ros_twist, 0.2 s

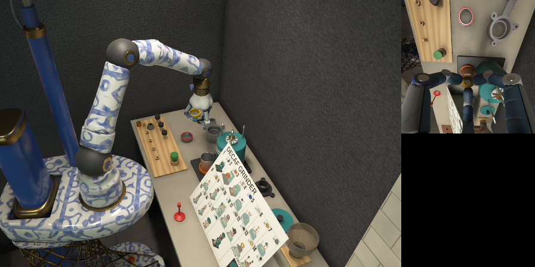R 421 310 1015, 0 0 -100, 98 -17 0, 21, tips 0 -20 132, 15 9 132, -15 9 132. Base. Camera 330 -799 1957, 6 74 -67, 100 -6 2

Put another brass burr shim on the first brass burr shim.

twist: {linear: {x: 0.198, y: -0.082, z: 0.103}, angular: {x: -0.04, y: -0.01, z: 0.18}}
gripper: {position: 0.006}
thumb: {thumb_x: 0.000, thumb_y: 0.000, thumb_z: 0.000}
index: {index_x: 0.000, index_y: 0.000, index_z: 0.000}
middle: {middle_x: 0.000, middle_y: 0.000, middle_z: 0.000}
cmd_vel: {linear: {x: 0.000, y: 0.000}, angular: {z: 0.00}}
